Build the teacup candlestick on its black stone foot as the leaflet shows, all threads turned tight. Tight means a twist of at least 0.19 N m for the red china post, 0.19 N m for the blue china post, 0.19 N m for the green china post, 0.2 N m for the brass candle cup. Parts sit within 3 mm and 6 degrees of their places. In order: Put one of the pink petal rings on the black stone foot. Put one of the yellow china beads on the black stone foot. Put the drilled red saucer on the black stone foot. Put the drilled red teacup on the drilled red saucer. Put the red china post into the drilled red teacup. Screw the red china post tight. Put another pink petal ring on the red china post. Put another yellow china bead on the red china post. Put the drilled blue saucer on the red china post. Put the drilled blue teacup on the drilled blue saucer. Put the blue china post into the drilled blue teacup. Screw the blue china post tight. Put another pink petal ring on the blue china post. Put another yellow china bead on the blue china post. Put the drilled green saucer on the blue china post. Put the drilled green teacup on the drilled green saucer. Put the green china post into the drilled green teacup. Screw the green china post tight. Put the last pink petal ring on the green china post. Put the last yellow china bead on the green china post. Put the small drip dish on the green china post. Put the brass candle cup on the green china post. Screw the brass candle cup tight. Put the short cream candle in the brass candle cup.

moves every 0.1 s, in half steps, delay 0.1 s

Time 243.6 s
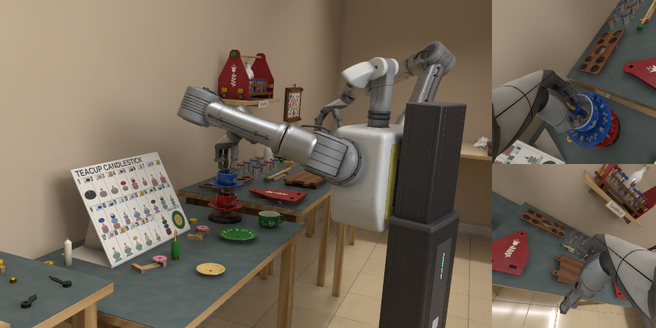C511 R589559778500600500424500565104t509490633i525612635m507613635r489613631e669482706 L485593714501600501564500423027t515471634i525427635m507428635r489457571e464527610

L499498497498392504500
L499498497498392504500e562494595
L499498497497392501500
L502498496497392501500e574488587
L502500496497394501500e594460584
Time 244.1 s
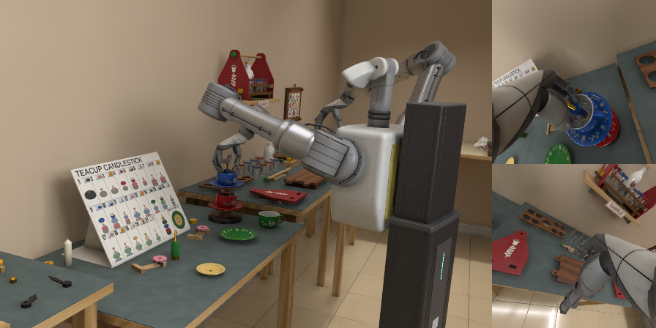C511 R589559778500600500424500565104t509490633i525612635m507613635r489613631e669482705 L485593714501600501600499510027t515471634i525427635m507428635r489457571e477524631

L502496496496392503500e615446583
L502492496496402503500e612462575
L503492499499440502500t500500501e572486548
L501494498e528500519
L498496495500496500500e510502507
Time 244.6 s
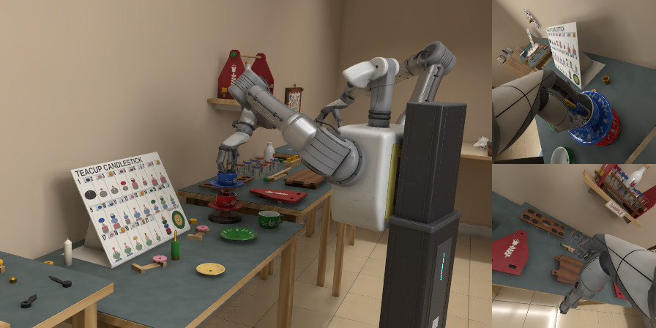C511 R590560778500600500424500565104t509490633i525612635m507613635r489613631e669481705 L485593714500600500567500575027t515472634i525427635m507428635r489457571e500515649

Le506504505
hold
hold
Lt500499500i500499501
Lt501495500i500503501m500503501
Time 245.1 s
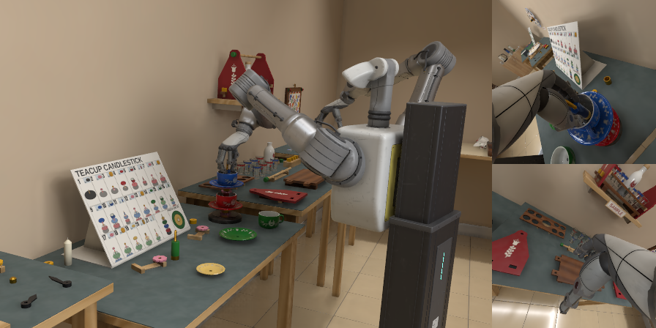C511 R590559778500600500424500565104t509490633i525612635m507613635r489613631e669482705 L485593714500600500566500575027t515471634i525427635m507428635r489457571e501515649

L500496496500502500500t501494500i500506500m500506501e511494505
L502496496500508500500t501495500i500507500e514486503
L501496498500522500500t500500499i500507500m500506500e510482498
L499498497500554500500t501494498i499504498m500503498
L499500497502586501500t502481494i498510496m499509496r500500498
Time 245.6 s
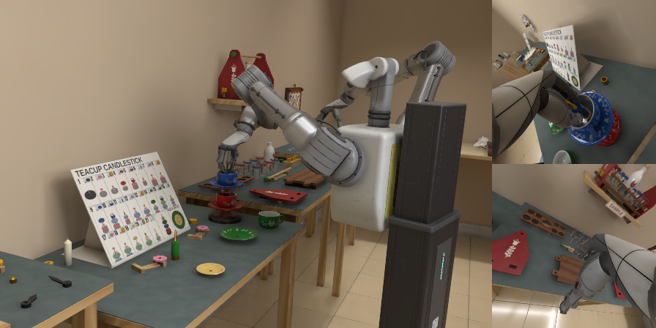C511 R589559778500600500424500565104t509490633i525612635m507613635r489613631e669482705 L485593714500600500575500567019t516468634i526432637m507433636r489457571e502511648

L499500497502604501500t503470489i498514494m499513493r500500497
L501500498502606501500t504467487i498516494m499514493r500500497
L500502500501606498500t503468487r500500497
L500502500501606498500t503469487i497516494r500500497
L500504500501606498500t503469487r500500497
